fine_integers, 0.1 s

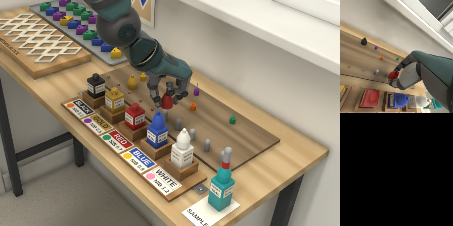R 634 -3 97, 4 13 -99, 98 -21 1, 11, tips 15 27 124, 16 64 125, 7 44 68. Camera 208 -632 606, 46 67 -58, 84 -53 6
63363,-311,9669,-23841,-19205,-1670,1120,1534,2748,12423,1571,6354,12518,657,4382,6801

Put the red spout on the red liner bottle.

59153,1943,10843,-23415,-19641,-1601,0,1558,3494,12247,1648,5700,12354,655,4384,6584
